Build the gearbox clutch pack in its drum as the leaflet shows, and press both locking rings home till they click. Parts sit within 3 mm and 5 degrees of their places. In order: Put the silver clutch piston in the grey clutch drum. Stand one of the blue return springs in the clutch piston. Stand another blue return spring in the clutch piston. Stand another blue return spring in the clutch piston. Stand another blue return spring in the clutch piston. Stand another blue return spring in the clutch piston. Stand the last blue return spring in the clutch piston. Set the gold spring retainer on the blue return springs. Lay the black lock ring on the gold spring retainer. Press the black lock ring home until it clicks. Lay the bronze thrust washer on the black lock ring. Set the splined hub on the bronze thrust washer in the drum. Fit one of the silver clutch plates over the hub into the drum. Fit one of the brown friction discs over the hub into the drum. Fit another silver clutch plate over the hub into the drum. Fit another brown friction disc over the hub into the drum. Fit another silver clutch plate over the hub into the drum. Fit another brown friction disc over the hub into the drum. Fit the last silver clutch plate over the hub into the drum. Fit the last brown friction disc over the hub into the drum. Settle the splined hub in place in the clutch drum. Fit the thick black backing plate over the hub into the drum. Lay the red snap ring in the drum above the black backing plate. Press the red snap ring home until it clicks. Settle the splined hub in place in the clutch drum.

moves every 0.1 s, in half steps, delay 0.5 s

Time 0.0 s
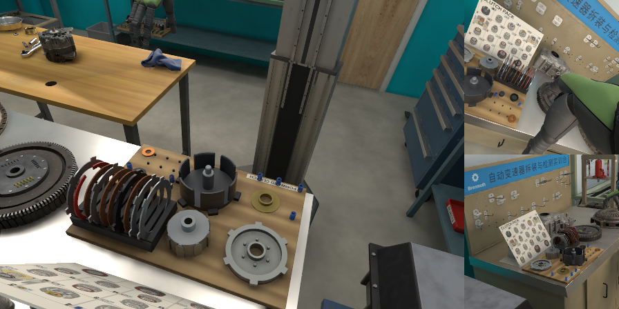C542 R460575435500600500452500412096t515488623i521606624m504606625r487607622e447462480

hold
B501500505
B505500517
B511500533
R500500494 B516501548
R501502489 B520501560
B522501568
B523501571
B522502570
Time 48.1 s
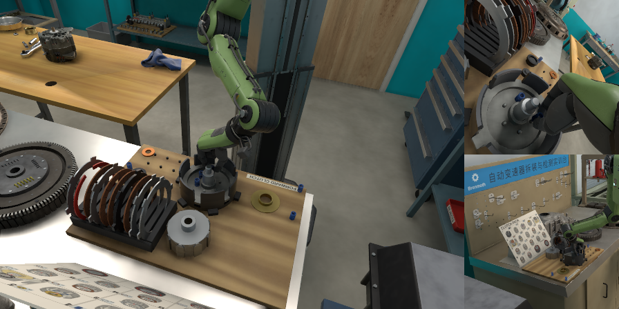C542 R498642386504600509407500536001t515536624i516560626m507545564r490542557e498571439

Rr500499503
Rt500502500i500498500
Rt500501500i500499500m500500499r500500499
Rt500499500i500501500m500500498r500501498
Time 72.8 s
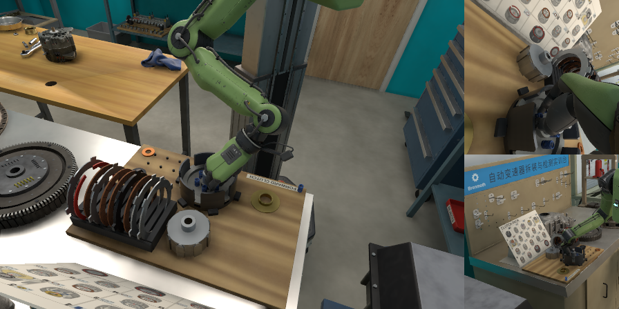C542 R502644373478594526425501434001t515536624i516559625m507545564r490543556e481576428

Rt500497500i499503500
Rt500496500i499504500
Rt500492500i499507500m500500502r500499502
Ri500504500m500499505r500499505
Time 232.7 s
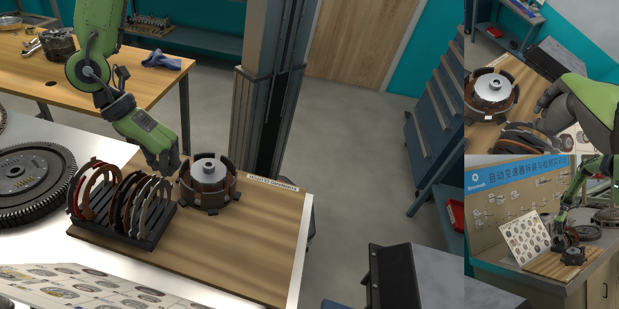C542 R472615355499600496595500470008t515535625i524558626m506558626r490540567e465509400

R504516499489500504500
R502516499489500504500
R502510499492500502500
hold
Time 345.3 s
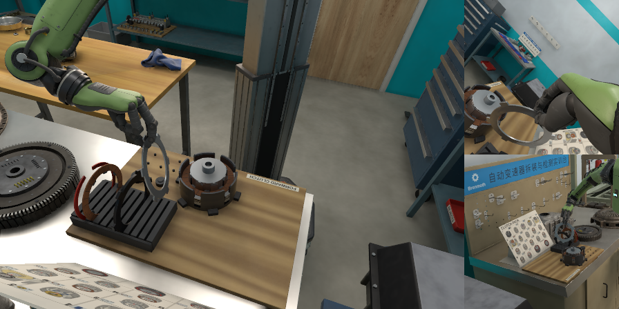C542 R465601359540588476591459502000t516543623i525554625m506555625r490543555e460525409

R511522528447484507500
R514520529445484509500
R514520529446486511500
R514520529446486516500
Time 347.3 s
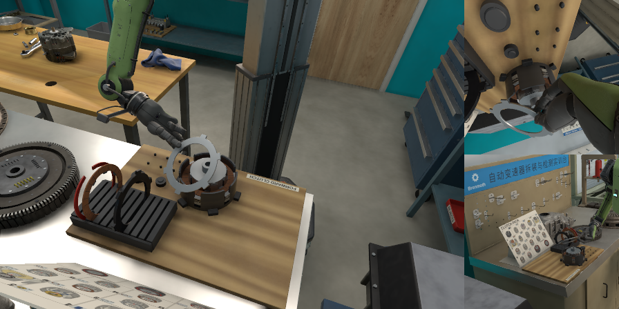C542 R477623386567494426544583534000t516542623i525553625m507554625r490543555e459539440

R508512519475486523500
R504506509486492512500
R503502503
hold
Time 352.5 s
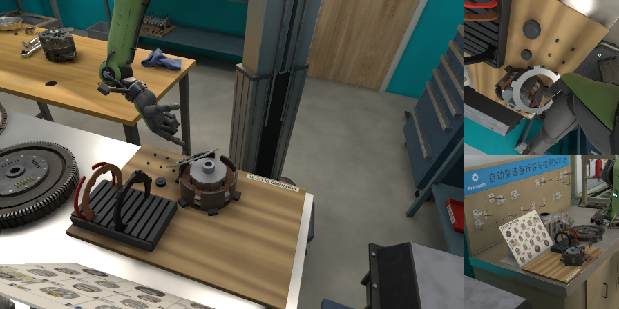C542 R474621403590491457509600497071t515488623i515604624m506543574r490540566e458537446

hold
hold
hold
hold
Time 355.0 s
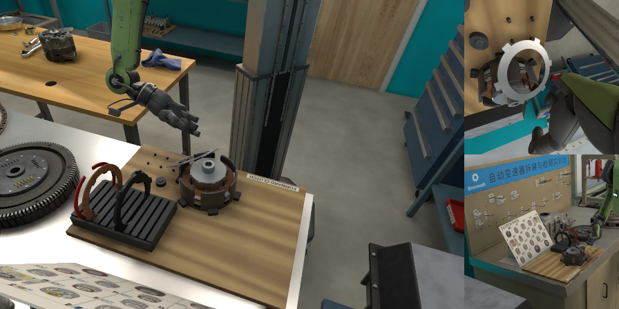C542 R485618393570499429552569550028t516517607i516576608m506543574r490540566e456533439

R516492472554516478500t501499500r500500501
R516492472556516477500t500497501m500500501r500500501
R518492469556516477500
R519492468554516478500
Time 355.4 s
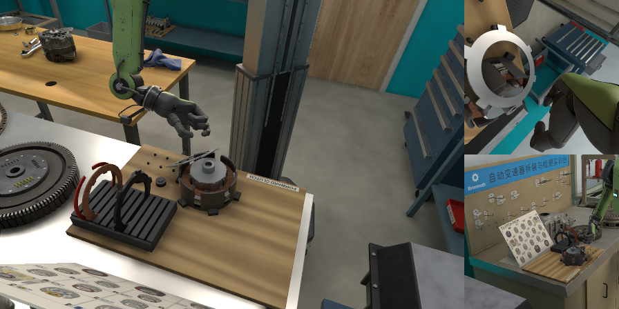C542 R490618388562519424569533564019t516523606i517570607m506544574r490540566e456532435

R523494467553516481500
R526496468554518480500
R529498466555520482500
R531502466556520484500
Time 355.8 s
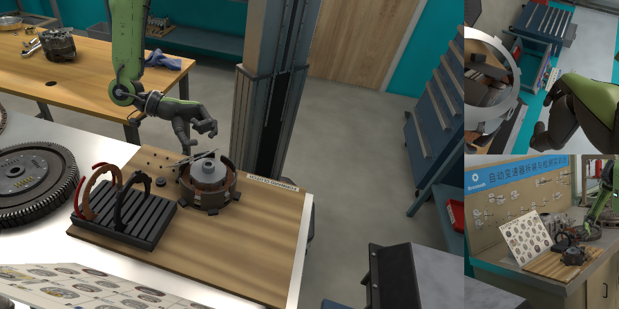C542 R494618382558538428579494561019t517523606i517571607m506544575r490540566e457534431

R535504464557522485500
R538506465557524487500
R539508464558526489500
R540508466556528490500
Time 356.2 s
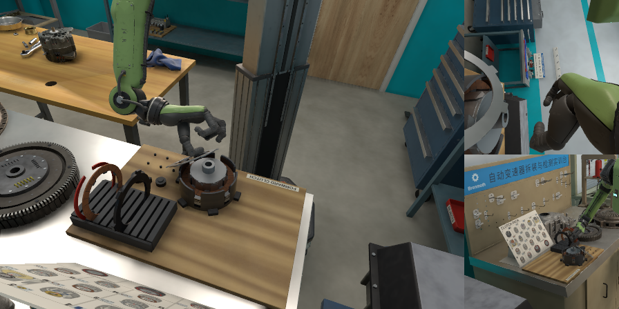C542 R498617376558556440582461542020t517523607i517571607m506544574r490540566e459537428

R534508473546526492500
R525506483534520493500
R515504489520514496500
R508502494512508497500
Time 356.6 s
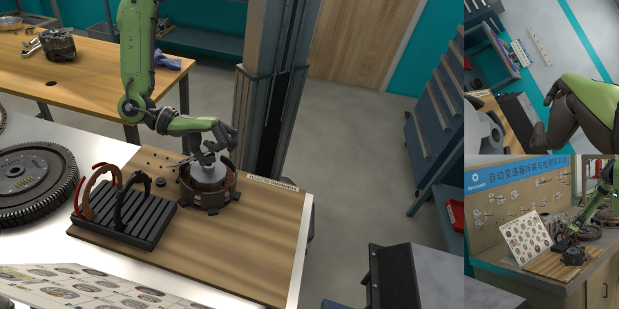C542 R506618369556571458580441508020t517523607i517571607m506544574r490540566e461540425

R506502498508506499500
R506502498506504500500
R508502494508506499500
R511502491516510498500
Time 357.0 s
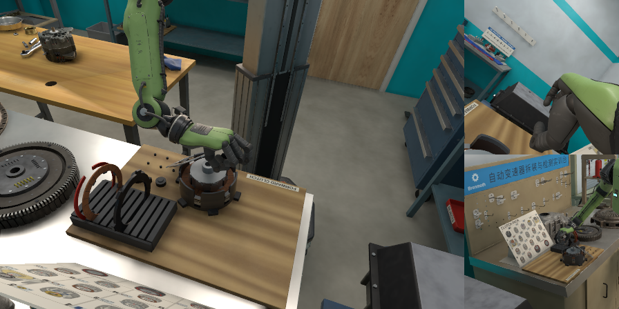C542 R513620363555579474574439473020t517523607i517571607m506544574r490540566e462542424

R524506484532522493500
R536510477546534492500
R541512473550542490500
R541510474550544490500
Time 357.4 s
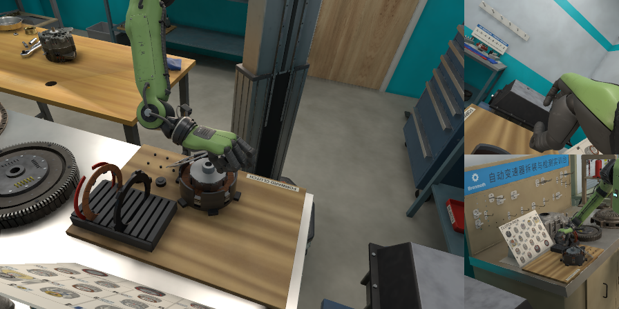C542 R514621363555580478572440465020t517523607i517571607m506544574r490540566e462542424

R540508477550548490500
R537506480548550491500
R534504484544552491500
R533502486540554492500
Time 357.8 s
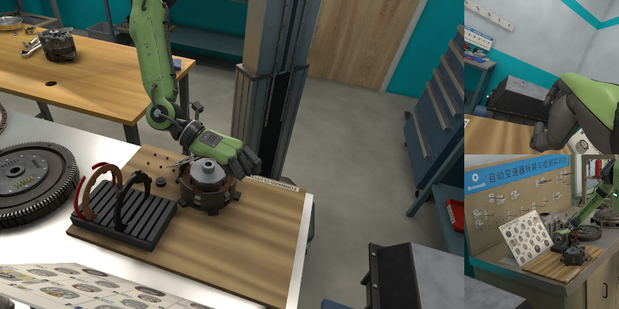C542 R519622360556582487563448442020t517523607i517571607m506544574r490540566e463543424

R530496490537556491500
R527492493534558493500
R523492497527554493500
R516490502521546494500
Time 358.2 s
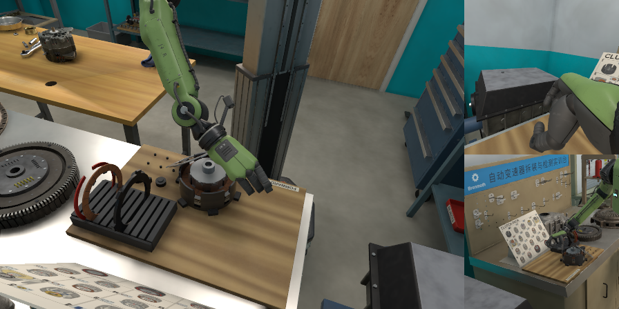C542 R528624355560580498529476407020t517523607i517571607m506544574r490540566e464546425

R507494501511528495500
R502498499504510498500
hold
hold
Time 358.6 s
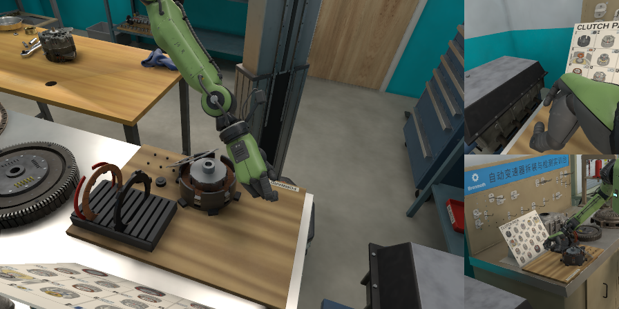C542 R534623353563577494492499400020t517523607i517571607m506544574r490540566e465548427

hold
hold
hold
R499502503
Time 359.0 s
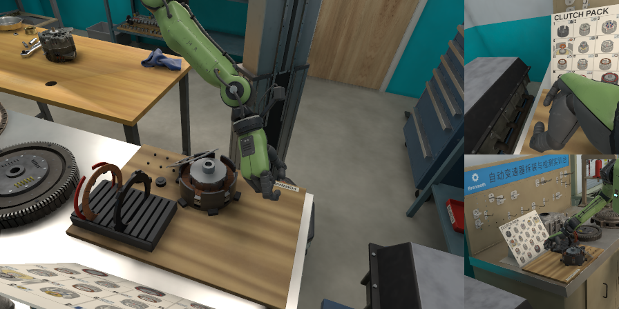C542 R536622353564576488471510405020t517523607i517571607m506544574r490540566e466551428

hold
R500500500
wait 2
B500500493
B500500482
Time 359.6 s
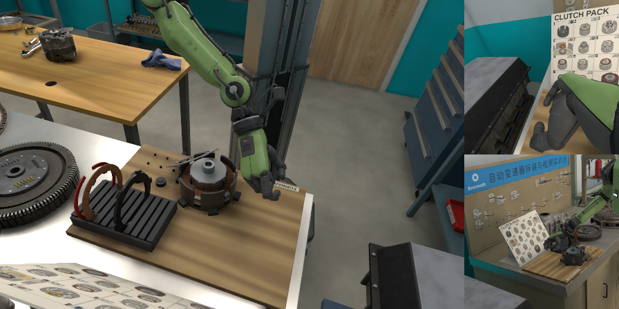C542 R536622353564576488471509405020t517523607i517571607m506544574r490540566e466551429

B500500468
B500500456
R496500502 B500500445
B500500436
B500500429
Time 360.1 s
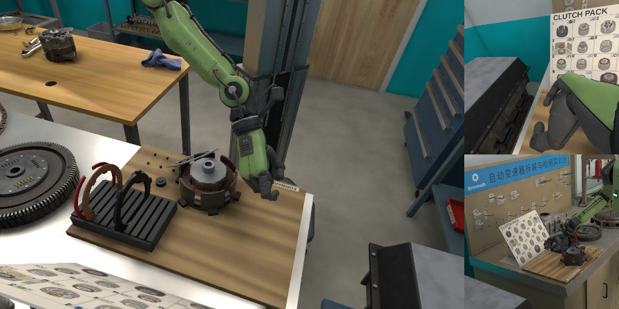C542 R535622353563576487470509405020t517523607i517571607m506544574r490540566e466551429

B500500425
B500500423
B500500423
B500500426
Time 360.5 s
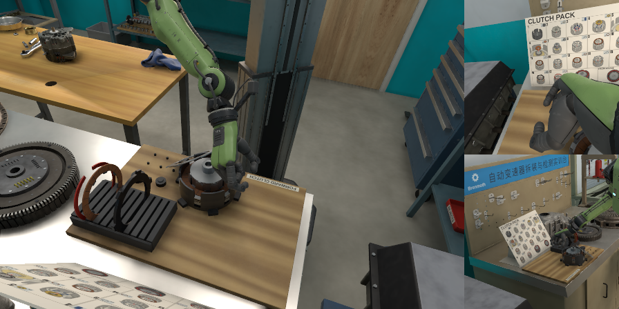C542 R517622358561576479457510410020t517523607i517571607m506544574r490540566e460550441

B500500431
B500500438
B500500447
B500500458
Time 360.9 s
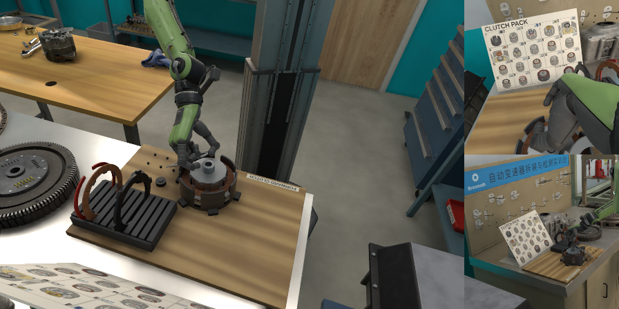C542 R492622371555576466438510422020t517523607i517571607m506544574r490540566e455550464

B500500470
R503500499 B500500483
R504500498
hold
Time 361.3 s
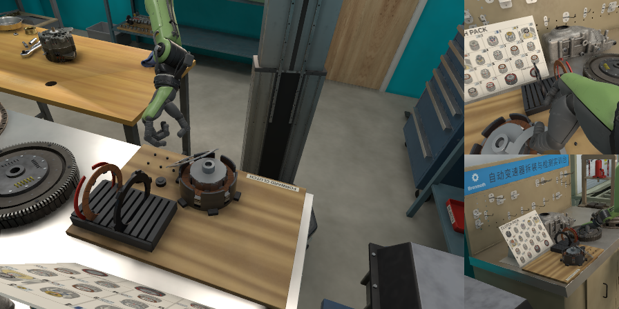C542 R472622387547576456424510436020t517523607i517571607m506544574r490540566e454550487

hold
hold
hold
R500516496497498505500
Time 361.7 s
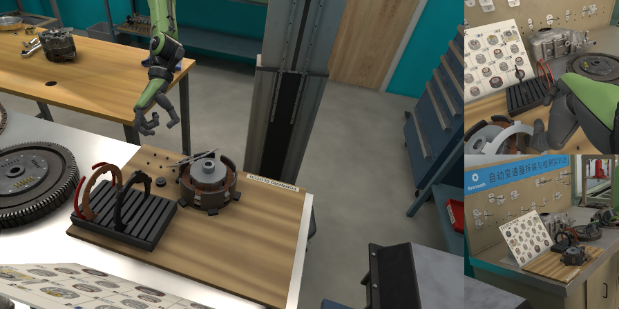C542 R465622395544576452419510442020t517523607i517571607m506544574r490540566e455550497

R503532490495496509500
R508542486494494510500
R514544485494494510500
R515542486495494509500
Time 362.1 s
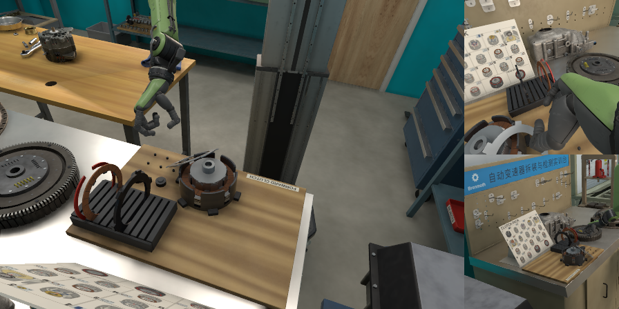C542 R466622394543576452419509442020t517523607i517571607m506544574r490540566e456551497

R514536485496496507500
R511530486495498504500
R510528487495500501500
R510528487496500500500
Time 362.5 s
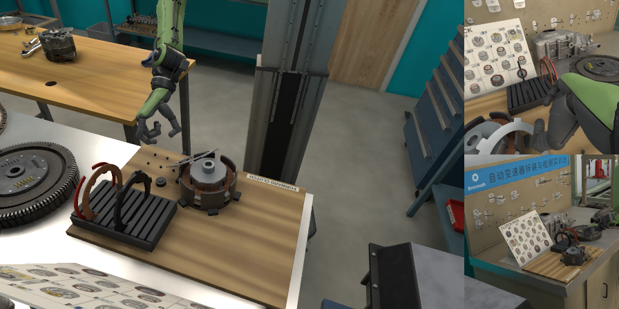C542 R467629392541577451421502439020t517523607i517571607m506544574r490540566e463559498

R510524487496500500500
R508514491
hold
hold
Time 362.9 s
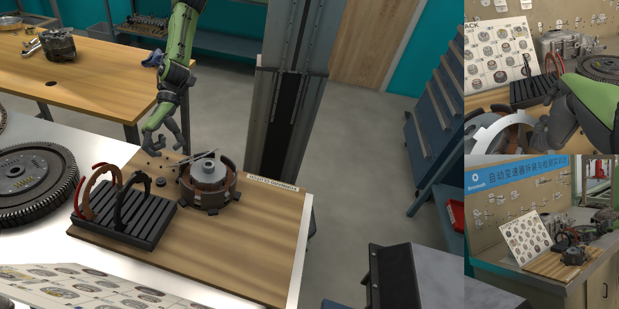C542 R469636389539577449423497437020t517523607i517571607m506544574r490540566e473568496

hold
hold
R502506497499504497500t500502500i500498501
R504514493500506496500t500504498i500497499m500500499r500500499
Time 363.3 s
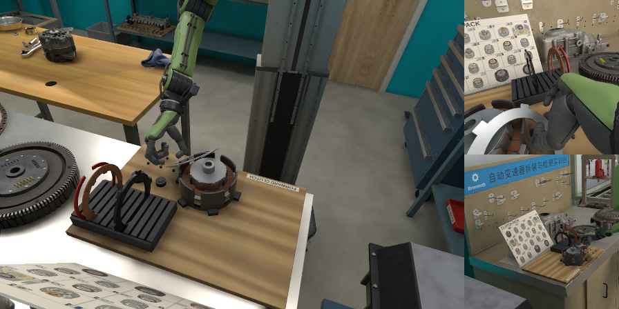C542 R471641387539575447422495437020t517523607i517571607m506544574r490540566e478573493

R507516492502506497500t500502499i500498500m501500500r500499500
R506514494502506497500t501505498i501495498m500500499r500500499
R505508496t500498501i500500501m500500501r500500501
R501504498t500499501
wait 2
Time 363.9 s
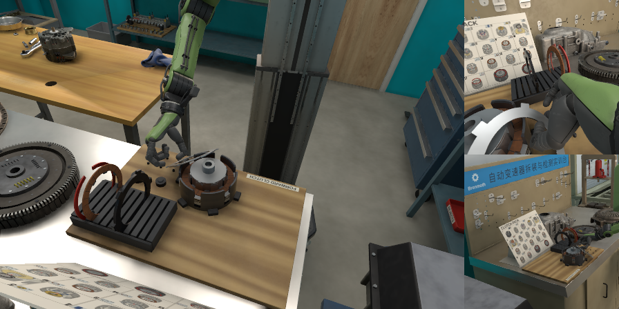C542 R471642386539574446421497439017t517524606i517570608m506544574r490540566e479574492

Rt500504500i500496500
Rt501505500i501495500
Ri501495500
Ri500495500
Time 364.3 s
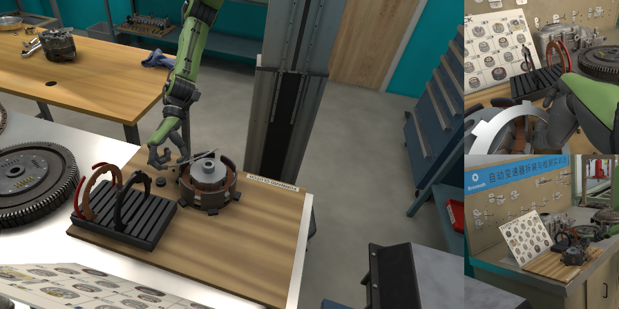C542 R472644385539574445419498441015t517525606i517568608m506544574r490540566e482576491

Ri500495500
Rt500502500i501495500
Rt500503500i501495500
Rt500504500i500500499
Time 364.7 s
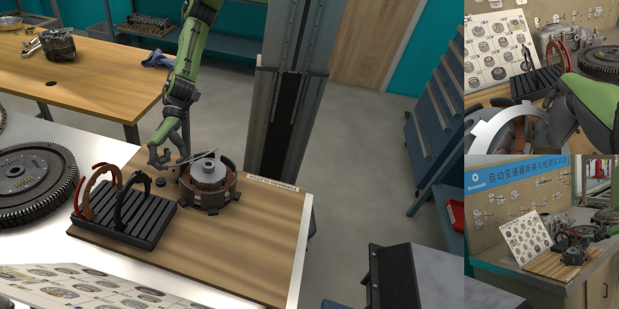C542 R472644385539574445419498441010t517529606i518565608m506544575r490540566e482576491

Rt500500499i500499499
Rt500501499i500496498m500500498r500500498
Rt500503497i501493497m500500497r500500497
Rt500505498m500500497
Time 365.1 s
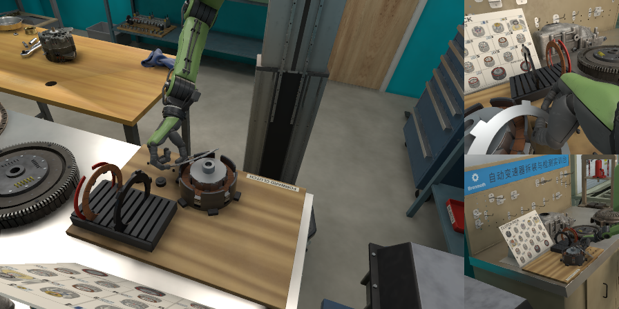C542 R472644385539574445419498441005t518531606i518560608m506544575r490540566e482576491

Rt500505498i501494498m500500497r500500497
Rt500503499i500496499m500500497r500500497
Ri501496499m500500497
Rm500500497r500501497
hold
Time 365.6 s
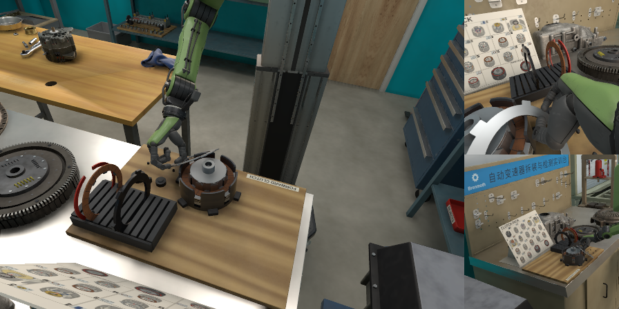C542 R472644385539574445419498441003t518533606i518558607m506544572r490540564e481576491

hold
Rt500501499i500498499
Rt499500500i499500500m500500501r500499501
Rt500498500i500501500
Rt500496501i500503500
R500500500t500495500i500504500
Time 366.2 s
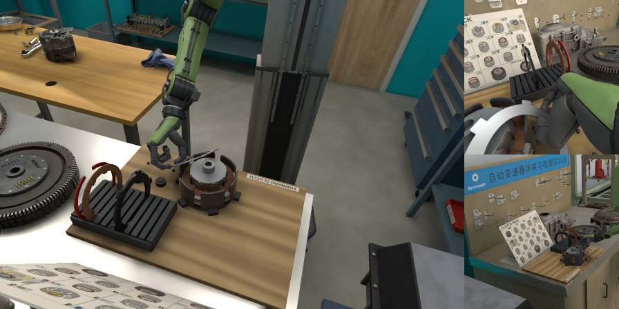C542 R472644385539574445419498441003t518533606i519558608m506544567r490541559e481576491

hold
Rt500500499i499503500m500500502r500500502
Rt500501500m500500504r500500504
Rm500500504r500500504
R501500498m500500503r500500503
R501502498m500500502r500500502
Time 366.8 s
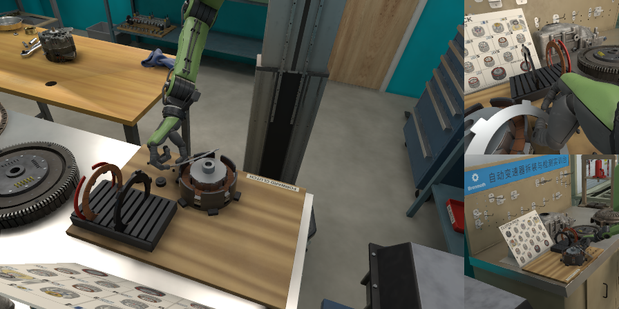C542 R472644385539574445419498441009t517529607i518562608m506544568r490540560e481576491

R504502498
Rm500500501r500500501
hold
R500500500
hold
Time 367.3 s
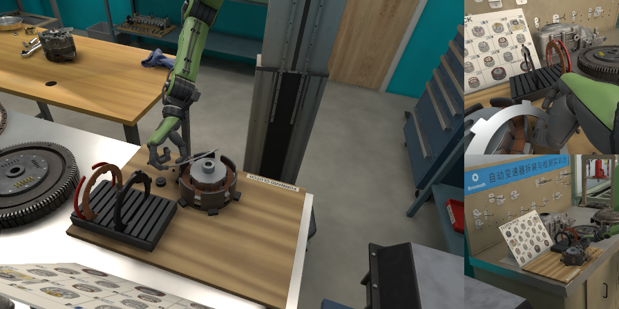C542 R472644385539574445419498441010t518529606i517565608m507544572r490540564e481576491

hold
Rt500505500i501494500
hold
Ri501494500
Rt500498500i500499499
Rt500500499i500497498r500500499
R500500500502500501500t501503498i501495497m500500497r500500497
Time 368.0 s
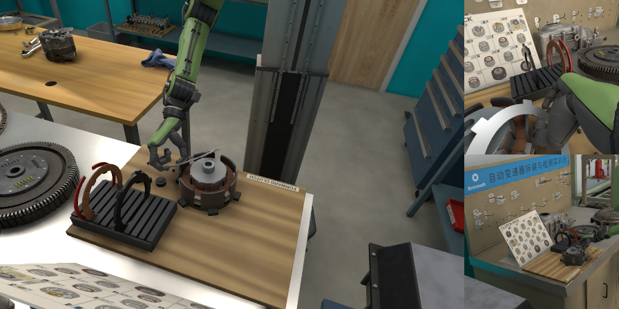C542 R472644385539574445419498441010t517529606i517565608m507543574r490540566e482576490

Rt501505497i501494497
Rt501506498i501494498m500500497r500500497
Rm500500497r500500497
Rm500500497
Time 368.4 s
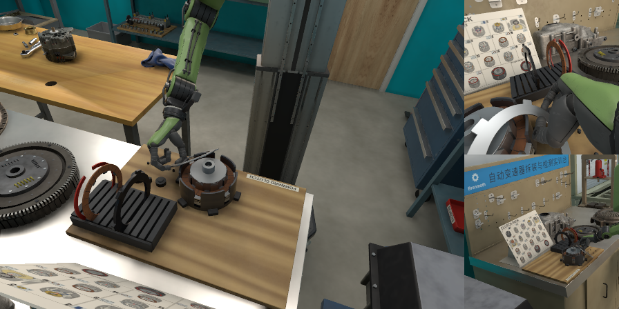C542 R472644385539574445419498441005t517532607i518560609m507543574r490540566e482576490

Ri501494497m500500497r500500497
Rm500500497r500501497
hold
Rm500500497r500501498
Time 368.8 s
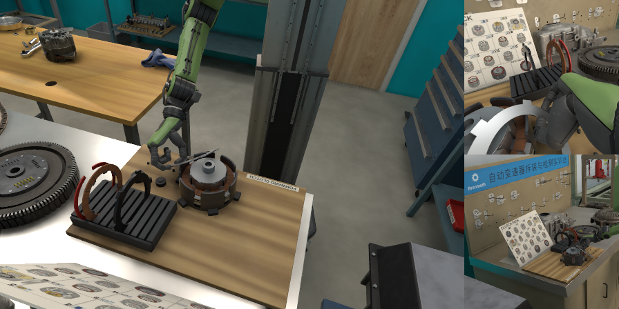C542 R472644385538575446419498441003t518533606i518559608m507543570r490540562e482576490

hold
Rt501508496i502491495m500501498r500501499
Rt502512494i503487493
Rm500501499r500501499
R500498500t502513494i501487492
R503496499t501511495i496489494
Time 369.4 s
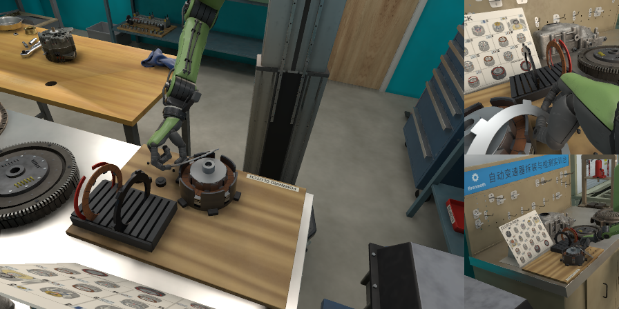C542 R472644385538575446419498441003t518533606i518559608m507544565r490541557e482576490

R503492499t502508497i497492496
R501488498t504505498i501495498m500500501r500500501
R501484498t504503498i501497498m500499503r500499503
R500484500m500499504r500499504
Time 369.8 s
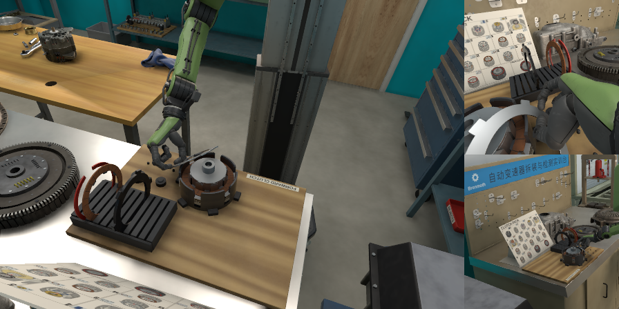C542 R472644385538575446419498441001t517534606i523557608m507545563r490542556e482576491

R500482500m500499504
R502486501i500497499m500500503r500499502
R502492501501500498500r500499502
hold
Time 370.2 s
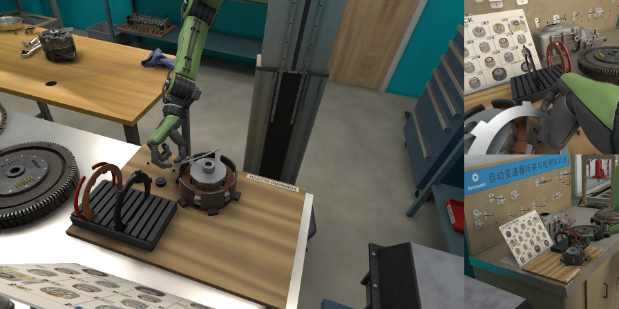C542 R472642385538575446420498441002t515534607i519557608m507544564r490542557e481575491

hold
hold
R502492497506502501500
R502484492511504504500
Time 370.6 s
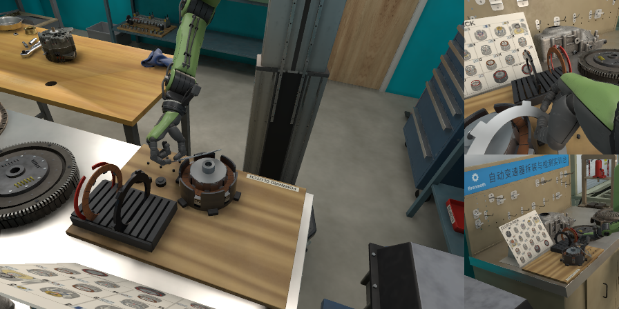C542 R472639385539575446420499441002t516534607i519557607m507544568r490541561e479574492

R501478491513504505500
R501476494513506505500
R503476495513506505500
R504476498513504505500
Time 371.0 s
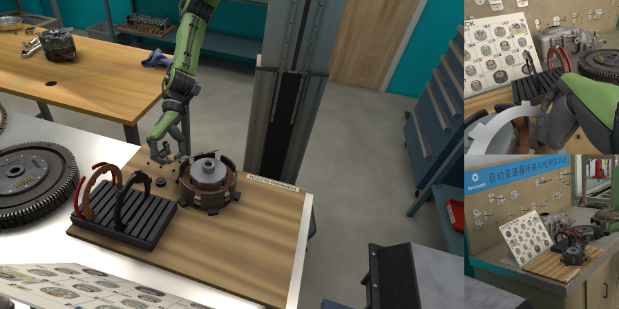C542 R472639385538575446419499441002t517533607i519557607m507544569r490541562e479574492

R503478499511504504500
R503480502511504504500
R503488502
hold
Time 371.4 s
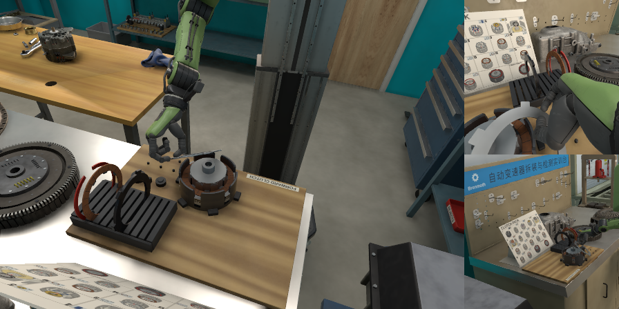C542 R472634383532582453417501444002t517533607i519557607m507544569r490541562e478574490

hold
hold
hold
R503492499502502501500
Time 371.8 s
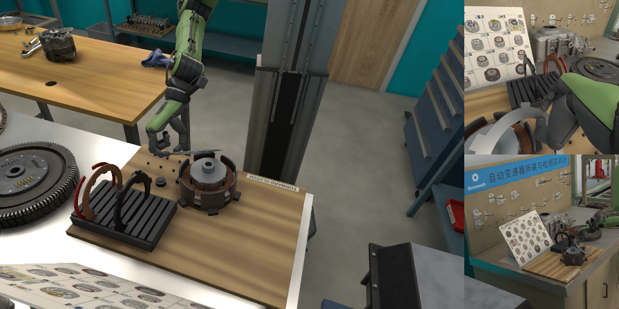C542 R472631383529586458415502447002t517533607i519557607m507544569r490541562e477574490

R501486498503502502500t502505496i500498500m500500501
R499484497503502502500
R499486497506504501500
R500488496512506503500
R501492494516508505500
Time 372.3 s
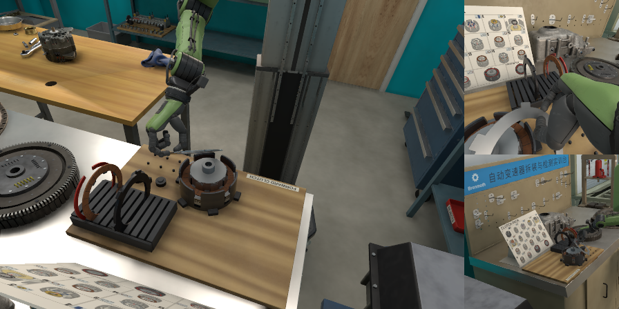C542 R472631383528586459415502447002t517533607i519557607m507544569r490541562e477574489

R501496494519508504500
R503498495520508502500
R505496496520506502500
R508496498521506501500
